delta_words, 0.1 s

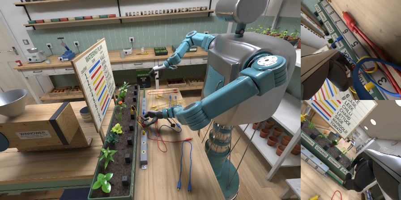R -2 476 1050, -36 93 -1, -93 -36 -3, 12, tips 17 28 106, 18 66 108, 6 44 74. L -88 579 646, -78 21 -59, 61 0 -80, 0, tips 18 -35 106, 19 -55 108, 6 -43 74. Base. Camera 652, -4 54 84, 100 7 0

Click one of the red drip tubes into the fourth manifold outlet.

R right 0 open 1t500499501i500500500m500500500 L down 1 tipaway 0t502487493i503513492m500500497 B500500500
